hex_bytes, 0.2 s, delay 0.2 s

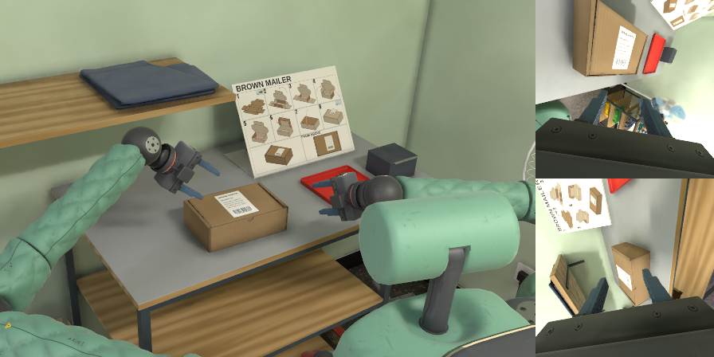R 178 819 1399, -60 47 65, 32 88 -34, 60. L -112 763 1350, 66 64 39, 55 -77 33, 60. Base. Camera 972, 2 48 88, 100 -5 0

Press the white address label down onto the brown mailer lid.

7FB7FF8098008008007458087F77FF8008008007447FE7FF7FC
